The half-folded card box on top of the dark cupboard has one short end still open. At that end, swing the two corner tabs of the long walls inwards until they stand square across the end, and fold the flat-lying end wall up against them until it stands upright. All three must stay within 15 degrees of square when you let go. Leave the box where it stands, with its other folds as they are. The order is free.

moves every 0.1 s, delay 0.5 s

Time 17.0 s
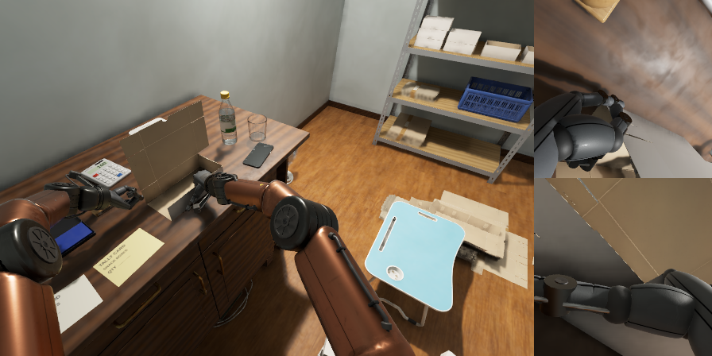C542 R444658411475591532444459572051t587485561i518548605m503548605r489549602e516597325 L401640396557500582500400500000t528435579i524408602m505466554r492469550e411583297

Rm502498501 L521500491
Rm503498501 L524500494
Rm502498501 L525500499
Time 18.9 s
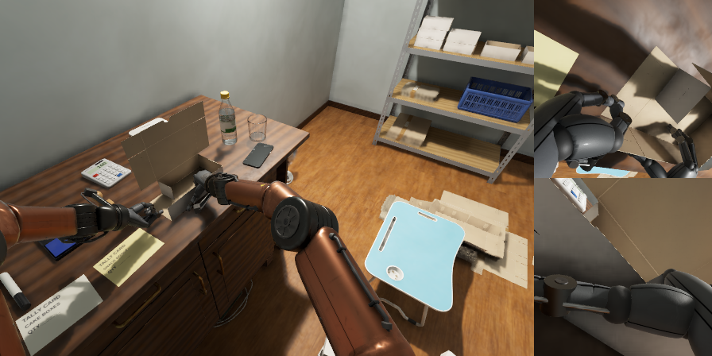C542 R444658411475591533444458571051t587485561i518548605m504549605r489549602e516598325 L422640376557500582500400500000t528435579i524408602m505466554r492469550e408561283

Rm496499496 L486501517
Rm497500496 L484500519
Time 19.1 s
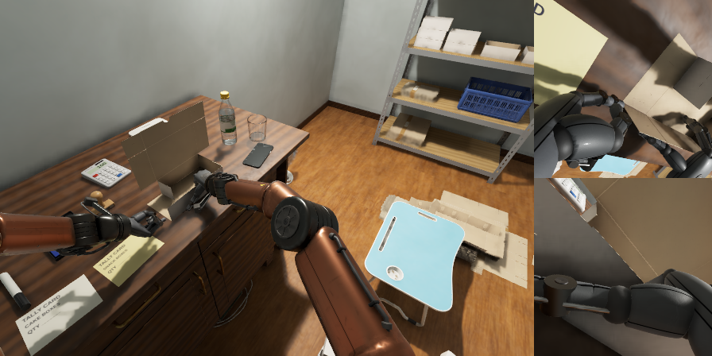C542 R444657411474591533444458571051t587485561i518548605m506548607r489549602e516598325 L429640371557500582501400500000t528435579i524408602m505466554r492468550e408559281

Rm499498496 L487500522
Rm501500500 L492500524
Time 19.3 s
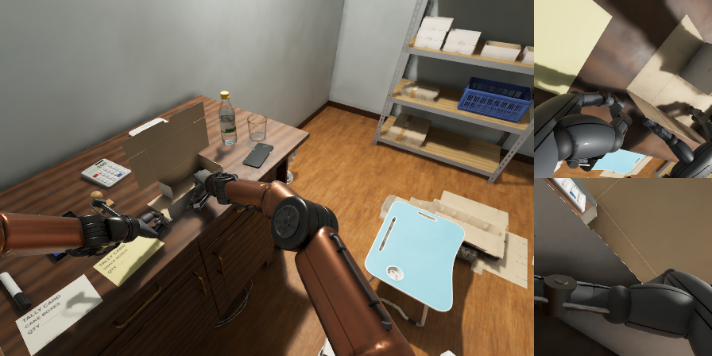C542 R443657411474591533444458571050t587485561i518548605m505548607r489549602e516598325 L432640375557500582500400500000t528435579i524408602m505466554r492468550e409560284

Ri499498500m502501503 L497500525
Ri499496500 L502500525
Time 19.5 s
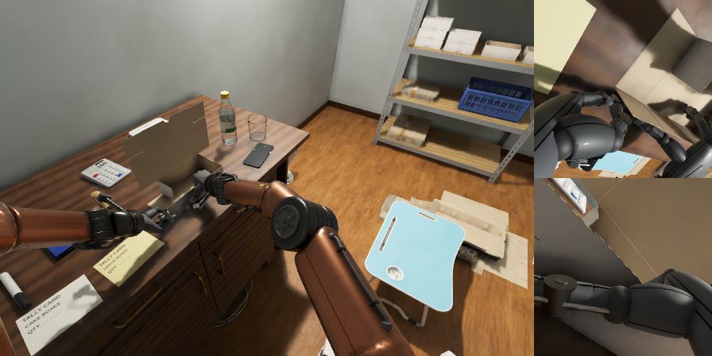C542 R443658411474591533444458571050t587485561i518548605m503548605r489549602e516598325 L430640377557500582500400500000t528435579i524408602m505466554r492468550e410562286

Ri499495499 L507500522
Ri499495499m502501503 L510500518
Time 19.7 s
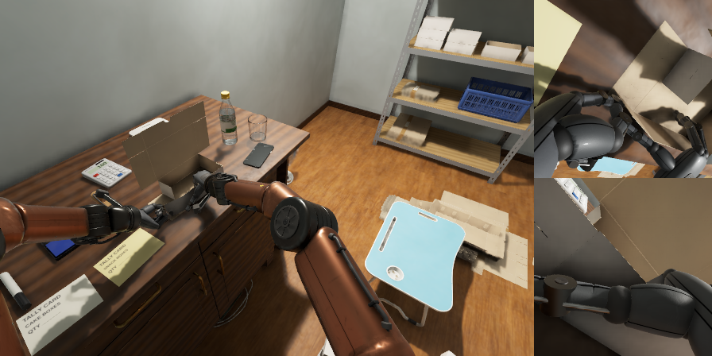C542 R443658411474591533444458571051t587485561i518549605m501547603r489548602e517598325 L426640382557500582500400500000t528435579i524408602m505466554r492468550e412564289

Ri499495498m502502503 L503500507499499501500
Rm502503504 L493499492497499502500
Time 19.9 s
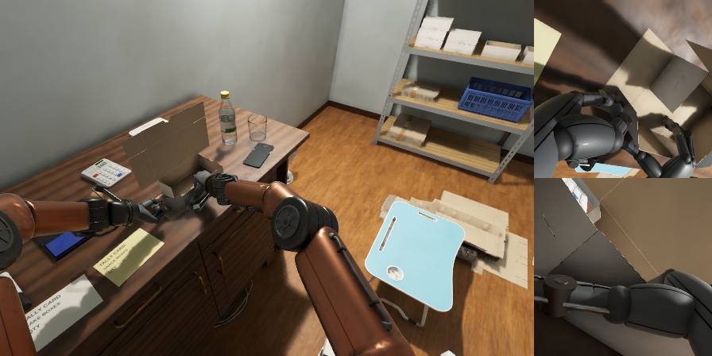C542 R443658411474591532444458571051t587485561i518549605m502547602r489548602e517598325 L425640387557500582500400500000t528435579i524408602m505466554r492468550e414567292

Ri501499498m501504504 L483498480494500504500
Ri502502499m500505504 L477498475491500506500
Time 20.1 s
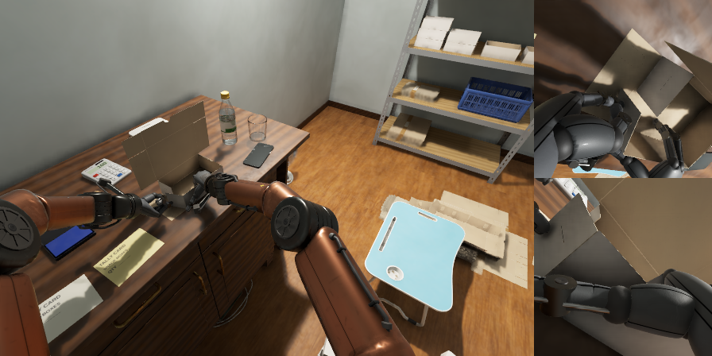C542 R443658411474591533444458571050t587485561i517548606m503547604r489548602e516598325 L426640392557500582500400500000t528435579i524408602m505466554r492468550e416570295

Ri501504501m498506504 L478501476490500507500
Rm496507503 L483506480491500506500
